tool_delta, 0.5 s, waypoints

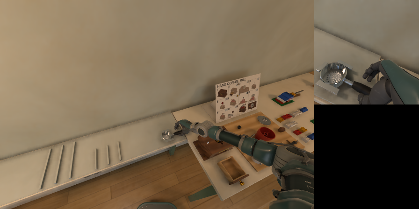R 146 714 409, -32 95 -5, -33 -6 94, 37, tips 15 21 124, 24 73 125, 6 73 125, -10 40 66, -22 39 60. Base. Head 0 47. Camera 1604, 0 73 68, 100 0 0

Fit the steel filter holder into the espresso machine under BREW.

R493499521499501501499t500500500i500500500m500500500r500500500l500500500 B500500500
